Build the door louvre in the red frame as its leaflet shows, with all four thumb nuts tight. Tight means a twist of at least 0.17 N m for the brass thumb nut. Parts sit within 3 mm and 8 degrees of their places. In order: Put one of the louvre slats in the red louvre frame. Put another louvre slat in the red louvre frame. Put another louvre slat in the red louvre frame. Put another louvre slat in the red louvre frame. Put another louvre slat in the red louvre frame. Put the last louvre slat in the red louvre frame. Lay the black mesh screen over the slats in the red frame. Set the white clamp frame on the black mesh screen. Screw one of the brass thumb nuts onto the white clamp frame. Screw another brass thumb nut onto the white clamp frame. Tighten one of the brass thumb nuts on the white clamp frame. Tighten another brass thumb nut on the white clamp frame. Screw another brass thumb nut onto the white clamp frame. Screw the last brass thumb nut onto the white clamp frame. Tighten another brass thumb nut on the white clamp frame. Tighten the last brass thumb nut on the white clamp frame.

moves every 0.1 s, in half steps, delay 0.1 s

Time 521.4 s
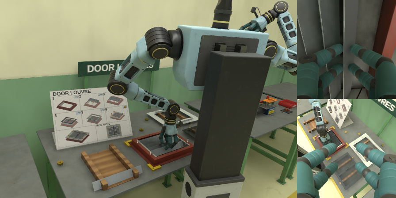C520 R625516566424565500500501600030t519477631i519523631m481523631r481477631e687540524 L539662513501600496559496419010t518513631i519487632m481487631r481511631e472574496

L496498498
L492490503
L488476508t500502500i500498499m500498500r500503500
L481454503
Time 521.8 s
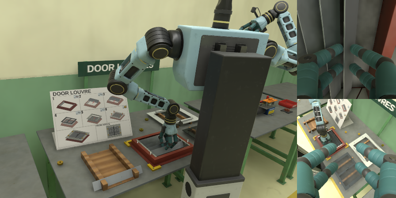C520 R625516566424565500500501600030t519477631i519523631m481523631r481477631e687540524 L538660513501600496559496419011t518513631i519487631m481486631r481513631e471573496

L471438493499500498500e459466496
L453440469495500496500i500499500e442456478
L435452445490500492500e431448457
L416472421482500488500e421440432
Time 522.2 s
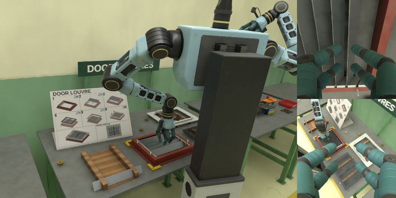C520 R625516566424565500500501600030t519477631i519523631m481523631r481477631e687540524 L531651509504600493559492419014t518515631i519485631m481485631r481515631e463567493

L405488407480500484500e421434418
L398498397476500482500
L396502394475500481500
L394504395475500481500
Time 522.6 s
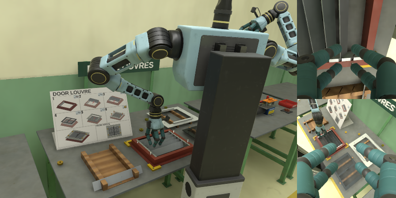C520 R625516566424565500500501600030t519477631i519523631m481523631r481477631e687540524 L517650496512598482557479421014t518515631i519485631m481485631r481515631e451556479

L394506395475500481500
L395506397476500482500
L394504395476500482500
L394504395476500482500
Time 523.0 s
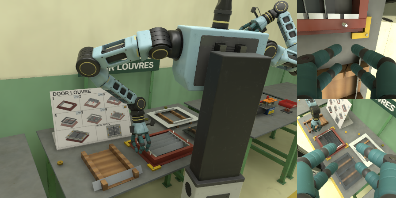C520 R625516566424565500500501600030t519477631i519523631m481523631r481477631e687540524 L499651477523592468554461425014t518515631i519485631m481485631r481515631e445545466

L395506397476500482500
L403508401476500482500
L414510406477502484500
L431516418482502488500
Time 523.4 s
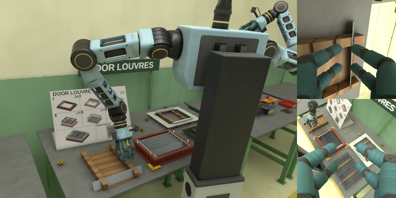C520 R625516566424565500500501600030t519477631i519523631m481523631r481477631e687540524 L484652462531585457549447431014t518515631i519485631m481485631r481515631e444538458

L452524431487502492500
L478532445492500496500
L497538459496500498500
L509538470
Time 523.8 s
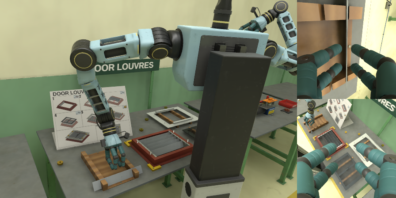C520 R625516566424565500500501600030t519477631i519523631m481523631r481477631e687540524 L480656454534582453547442433014t518515631i519485631m481485631r481515631e445540458

L512534478
L511526483
L508518487
hold
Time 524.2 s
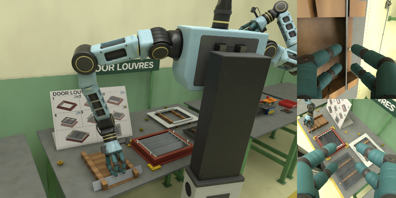C520 R625516566424565500500501600030t519477631i519523631m481523631r481477631e687540524 L481661451534582453547442434014t518515631i519485631m481485631r481515631e445544460

hold
hold
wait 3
L503500501
hold
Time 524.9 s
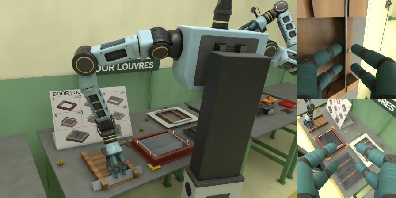C520 R625516566424565500500501600030t519477631i519523631m481523631r481477631e687540524 L482662451533582453547442433014t518515631i519485631m481485631r481515631e446544460

hold
hold
hold
Lt500495500i500505500m500504500r500495500
hold
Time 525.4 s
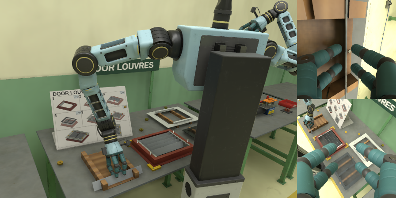C520 R625516566424565500500501600030t519477631i519523631m481523631r481477631e687540524 L482662451533582453547442433009t518512631i519487631m481486631r481513631e446544460

Lt500495500m500504500r500495500
Lt500495500i500505500m500504500r500495500
Lt500495500i500505500m500504500r500495500
Lt500495500i500505500m500504500r500495500
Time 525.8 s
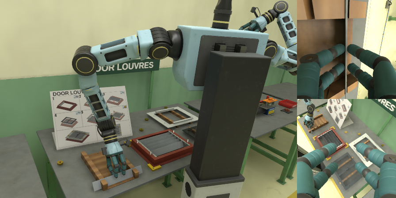C520 R625516566424565500500501600030t519477631i519523631m481523631r481477631e687540524 L482662451533582453547442433000t518507631i519491631m481490631r481508631e446544460

L498496501t500501500i500499500m500504500r500496500
L496490505t500496498i500506497m500505498r500495498
L489476512t500488494i500519491m500516492r500484491
L481456522t500481490i500528483m500526484r500473483
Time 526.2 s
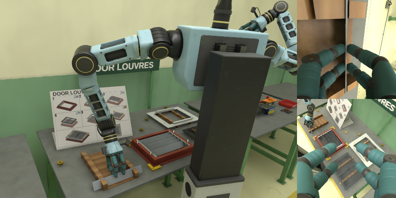C520 R625516566424565500500501600030t519477631i519523631m481523631r481477631e687540524 L481660452533582453547442433000t518506631i519493631m481493631r481506631e445543460

L478442532t500480488i500530480m500528481r500471480
L479434540
L489438545
L507450546
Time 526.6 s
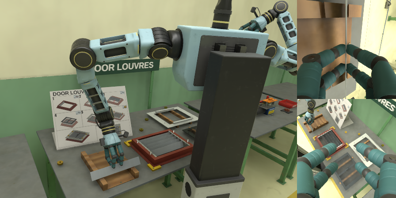C520 R625516566424565500500501600030t519477631i519523631m481523631r481477631e687540524 L478651458533582453548443433000t518505630i519493631m481493630r481505630e444536456

L516466535
L514482522
hold
L504498502
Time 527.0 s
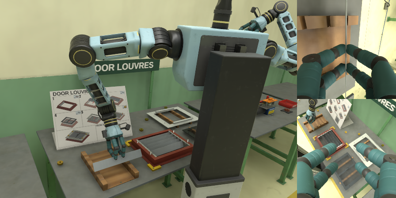C520 R625516566424565500500501600030t519477631i519523631m481523631r481477631e687540524 L480647463533582453547443433000t518505630i519493631m481493630r481505630e444535456

hold
hold
hold
L510498508
L523498521
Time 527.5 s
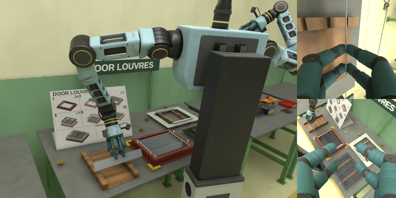C520 R625516566424565500500501600030t519477631i519523631m481523631r481477631e687540524 L481647463533582453547442433000t518505630i519493631m481493630r481505630e444535456

L546498544
L568496566e501534552
L585496585498502501500e504546567
L596494595e509552583
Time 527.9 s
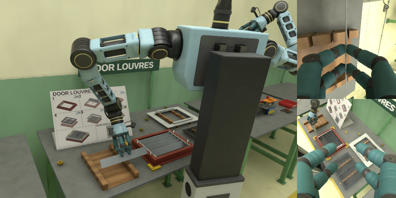C520 R625515565424566500500500600030t519477631i519523631m481523631r481477631e687540524 L489647472533582453547442433000t518505630i519493631m481493630r481505630e444540462

L600496600
L603494602
L603494602500500500500
L605494601500500500500
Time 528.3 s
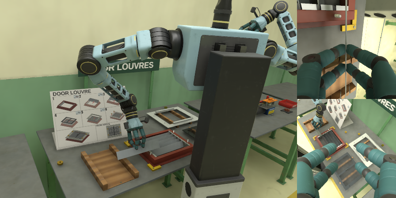C520 R625516566424566500500501600030t519477631i519523631m481523631r481477631e687540524 L507646490532581451547442434000t518505630i519493631m481493630r481505630e447549476

L605494601498502501500
L603496602
L603494602e563544602
L601496598500500500500e570538598
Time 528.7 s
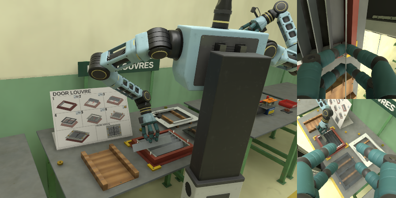C520 R625516566424566500500501600030t519477631i519523631m481523631r481477631e687540524 L524646506531581450547441434000t518505630i519493631m481493630r481505630e456557492

L593502582e571532585
L581510564
L560520532
L540530507
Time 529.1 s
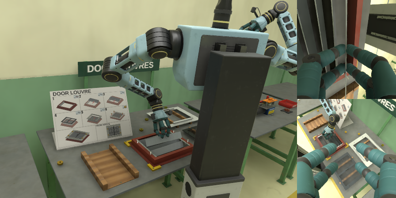C520 R625516566424565500500501600030t519477631i519523631m481523631r481477631e687540524 L536647515531581449547441434000t518505630i519493631m481493630r481505630e466562503

L522530490
L513524487
L505514489
Lt500482490
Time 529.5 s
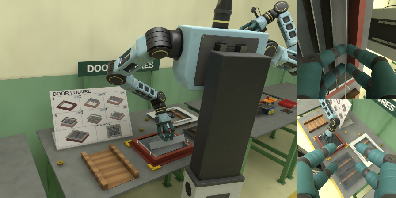C520 R625516566424565500500501600030t519477631i519523631m481523631r481477631e687540524 L539651514531581450547441434000t518505630i519493631m481493630r481505630e469565504

hold
hold
hold
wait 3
L498498497
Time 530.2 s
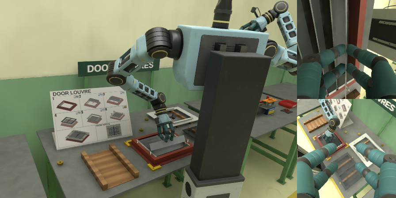C520 R625516566424565500500501600030t519477631i519523631m481523631r481477631e687540524 L539652514531581450547441434000t518505630i519493631m481493630r481505630e469565504

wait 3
L499502496t500484492i500526484m500525485r500475484
L501504494498502501500t500488494i500521488m500520489r500480488
L503508493t500491496i500517491m500516492r500484491
L504508495499502503500t500492497i500515493m500513494r500487493
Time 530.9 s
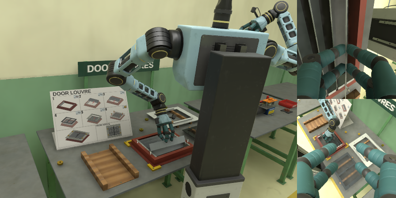C520 R625516566424565500500501600030t519477631i519523631m481523631r481477631e687540524 L539652513531581450547441434000t518505631i519493631m481493630r481505631e470566504

L507510496t500494497i500512494m500511494r500489494
L508510494t500494497i500511495m500509495r500491495
L509514492503498498500t500495498i500510496m500508496r500491496
L506516487504496495500i500509496m500507497r500492496
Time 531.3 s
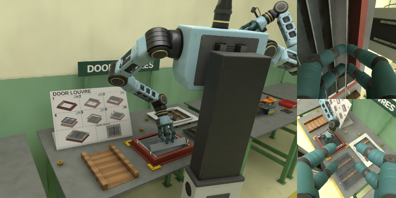C520 R625516566424565500500501600030t519477631i519523631m481523631r481477631e687540524 L540654513530581450547442434000t518506631i519493631m481492630r481506631e471567504

L504514488508496497500t500496498i500508496r500493497
L502510489514496503500m500506497
L502508489522498512500r500493497
L504506488529498519500t500496499i500508497m500506498
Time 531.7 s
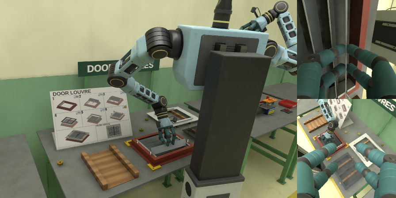C520 R625516566424565500500501600030t519477631i519523631m481523631r481477631e687540524 L541657511529585457549448430000t518506631i519492631m481492630r481506631e470567502

L506506487535500524500r500494497
L507508486539500527500
L508510483541500526500
L508514483538500525500t500497499i500506497m500505498r500496498e514512503
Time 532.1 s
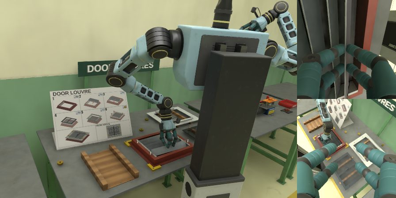C520 R625516566424565500500501600030t519477631i519523631m481523631r481477631e687540524 L542658509516596476555471422000t519506631i519492632m481492631r481506630e470567502

L508514483532500519500t500499499i500502499m500502499r500498499e517514503
L506514487524500515500t500501500i500499500m500499500r500501500
L503510491516500509500t500503500i500497500m500497500r500503500
Lt500505500i500496499m500496499r500505500
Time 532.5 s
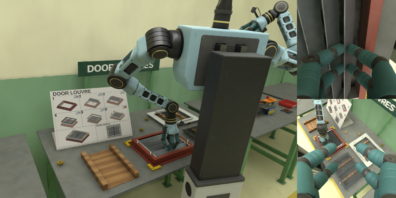C520 R625516566424565500500501600030t519477631i519523631m481523631r481477631e687540524 L543660508509599488557485419002t519508631i519490632m481489631r481508631e472569502

Lt500506499i500496499m500495499r500506500
Lt500504500i500498500m500498500r500504501
Li500499500
hold
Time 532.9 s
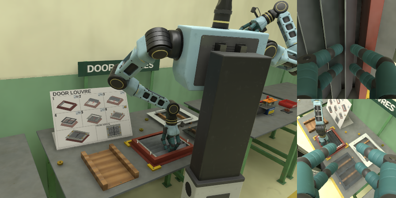C520 R625516566424565500500501600030t519477631i519523631m481523631r481477631e687540524 L543661508508599489557486419011t519514631i519487631m481486631r481513631e472569502

R498500497 L499496498m500501500
R496512498505494497500 L493486504
R494528502511488495500 L487470509t500501500i500498500m500499500r500502500
R490558507521476488500 L474446500m500498500
R486588512532464483500 L458428487501502502500t500505500i500495500m500494500r500505500
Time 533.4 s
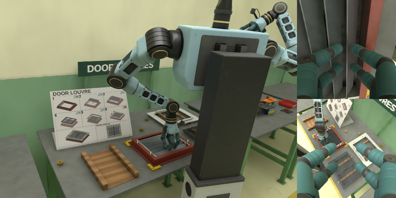C520 R625521567427568499493494600030t519477631i519523631m481523631r481477631e686542524 L541655509508599489557486419014t519515631i519485631m481485631r481515632e470567502

R481614515543452478500e494536484 L429432468504508502500t500508500i500493500m500492500r500508500
R479630519548444475500e497536478 L400446454506516501500
R478638517552440473500e501526473 L378464442507522503500i500496500
R479642519553440472500e501522473 L365474434507526503500
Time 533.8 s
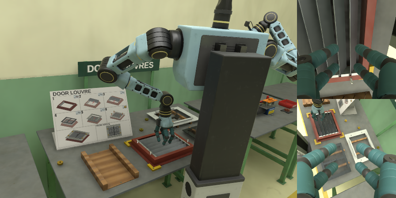C520 R622542570437577497462473588030t519477631i519523631m481523631r481477631e685548521 L525647502507599492550490414027t519522631i519479631m481478631r481522632e457558494

R479642519553440472500e502524470 L361478431508526504500
R481644518555440471500 L361480431509526503500
R481644518555438471500 L359480433509526503500e452410340
R482644519556438472500 L359480433509528503500e472408334
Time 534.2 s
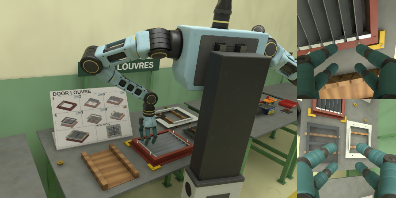C520 R619565574450586502432459560030t519477631i519523631m481523631r481477631e685552517 L503644493505600496537495407028t519522631i519478631m481478631r481522632e445544474

R481644518554438474500 L366482435508526504500
R481644518554440474500 L379484441508524504500
R480644513556440472500 L406486457507518503500
R480644506556440472500 L434490469504512502500
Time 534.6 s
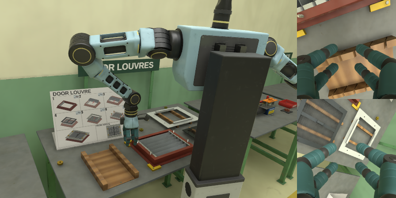C520 R616588577460591512412458522030t519477631i519523631m481523631r481477631e684557513 L485641485503600500526499403028t519522631i519478631m481478631r481522632e444531452

R479642494556440472500 L463494481
R478642486556440472500 L482498491501504502500
R477640472556440472500
R475640462556440472500
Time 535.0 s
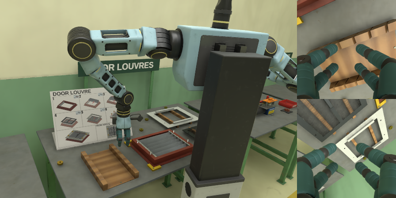C520 R613611576467591527406472481030t519477631i519523631m481523631r481477631e683559506 L481641483503600501523500403028t519522631i519478631m481478631r481522632e445528448

R476636453553442475500
R475630452549446477500
R480622456540454481500
R483616463532464483500
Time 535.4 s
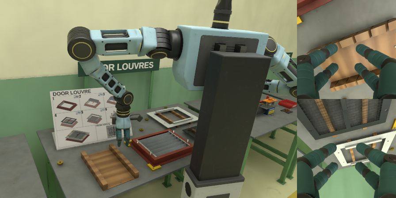C520 R609632569469586541414493450030t519477631i519523631m481523631r481477631e682563499 L481641483503600501523500403028t519522631i519478631m481478631r481522632e445528448

R488606474522476490500
R494596484513486494500
R497580492
R499566496
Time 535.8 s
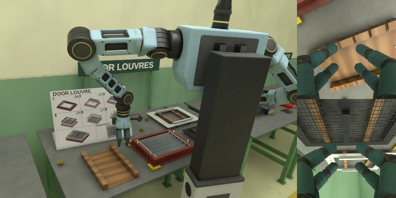C520 R608646567469584544418500443030t519477631i519523631m481523631r481477631e677569496 L481641483503600501523500403028t519522631i519478631m481478631r481522632e445528448

R501548497
R502534499
R502518499500500500500
hold
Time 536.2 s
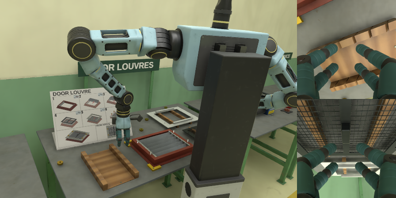C520 R608652567469584544418500442030t519477631i519523631m481523631r481477631e675571496 L481641483503600501523500403028t519522631i519478631m481478631r481522632e445528448

hold
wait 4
R501500502 L504498499
hold
hold
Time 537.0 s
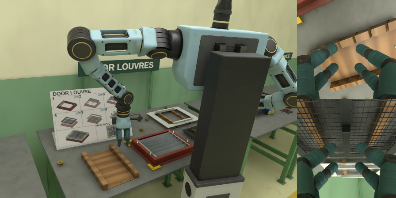C520 R608652567469584544418500442030t519477631i519523631m481523631r481477631e675571496 L482641483503600501523500403028t519522631i519478631m481478631r481522632e445528448

L503500501
R502500499
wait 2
R502514499
R502528496
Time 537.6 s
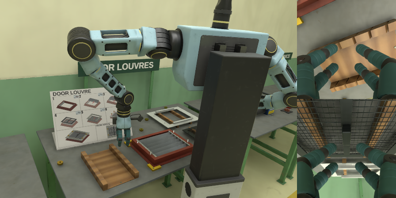C520 R608652567469584544418500442030t519477631i519523631m481523631r481477631e675571496 L482641483503600501523500403028t519522631i519478631m481478631r481522632e445528448

R501534497
R501530497
R500520500
R502510499
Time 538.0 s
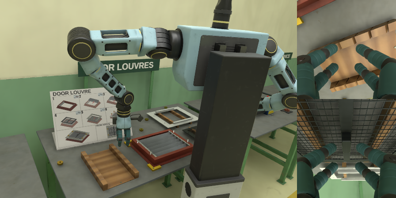C520 R608657567469584544418500442030t519477631i519523631m481523631r481477631e673573496 L482641483503600501523500403028t519522631i519478631m481478631r481522632e445528448

hold
Rt500505500i500495500m500495500r500505500
hold
Rt500505500r500505500
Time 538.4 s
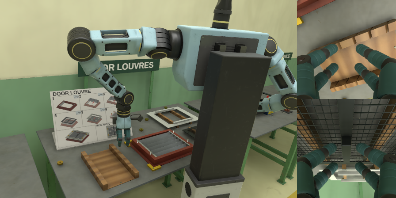C520 R608658567469584544418500442023t519480631i519520631m481520631r481480631e672574496 L482641483503600501523500403028t519522631i519478631m481478631r481522632e445528448

Rt500506500i500495500m500495500r500505500
Rt500505500i500495500m500495500r500505500
Rt500506500i500495500m500495500r500505500
Rt500505500i500495500m500495500r500505500
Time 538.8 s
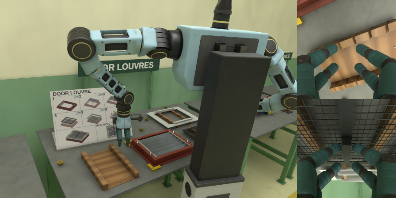C520 R608658567469584544418500442012t519486631i519515631m481515631r481486631e672574496 L482641483503600501523500403028t519522631i519478631m481478631r481522632e445528448

Rt500501500i500498500m500495500r500504500
Rt500506497i500491496m500492497r500508497
Rt500512494i500482492m500485493r500515493
Rt500514493i500480490m500485491r500516491
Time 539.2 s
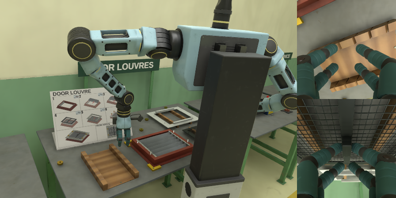C520 R608658567469584544418500442010t519488631i519514631m481508630r481492630e672574496 L482641483503600501523500403028t519522631i519478631m481478631r481522632e445528448

R500494500t500512494i500482491m500489494r500511494
R500486500t500513494i500481491m500489494r500511494e502498492
R502474499i500479491m500488494r500512494
R501462497t500514494i500478489m500486493r500514493
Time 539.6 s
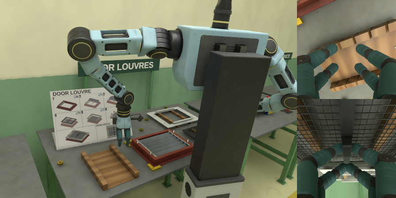C520 R608657567469584544418500442008t519489630i519513631m481506628r481495628e673573495 L482641483503600501523500403028t519522631i519478631m481478631r481522632e445528448

R499452498
R495446496
R487450492
R478458486
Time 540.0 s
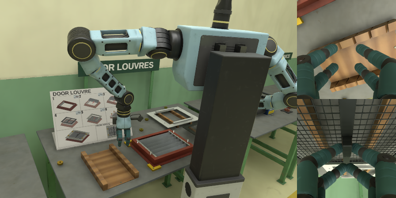C520 R607649567469584544418500442008t519489630i519513631m481506628r481495628e675571495 L482641483503600501523500403028t519522631i519478631m481478631r481522632e445528448

R475470483
R476478485
hold
Ri500479490m500487494r500513494
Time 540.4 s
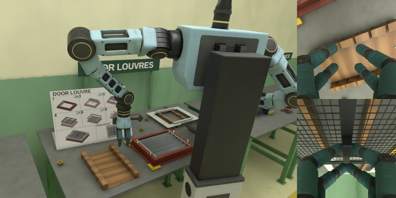C520 R604645565469584544418500442008t519489630i519513631m481506628r481495628e675571493 L482641483503600501523500403028t519522631i519478631m481478631r481522632e445528448

hold
hold
R490498492t500513495m500488493r500512493
R477498484
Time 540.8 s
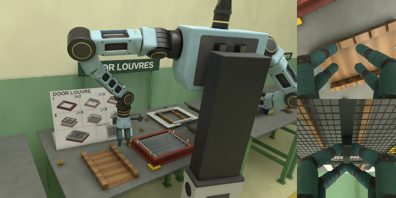C520 R603645564469584544418500442008t519489630i519513631m481506629r481495629e675571493 L482641483503600501523500403028t519522631i519478631m481478631r481522632e445528448

R451498470t500512495i500480491m500489494r500511494
R430498455i500481491
R410498444501500502500m500490495r500510495
R400498439t500511496i500482492e430546453
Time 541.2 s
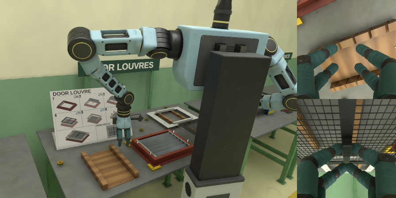C520 R596645560469584544418500442008t519489631i519513631m481506628r481495628e669576489 L482641483503600501523500403028t519522631i519478631m481478631r481522632e445528448

R396498437499498503500r500509495e425544452
R395496435m500491495e421540454
R394496434499498503500
R394496434i500483493m500492496r500509496
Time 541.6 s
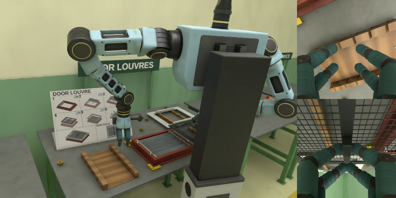C520 R579645550468584544419499442009t519488631i519513631m481506628r481494628e656583482 L482641483503600501523500403028t519522631i519478631m481478631r481522632e445528448

R394496434
R394498434499498503500t500510496r500508496
R394496434i500484493
R394498434t500509496m500493497r500507496
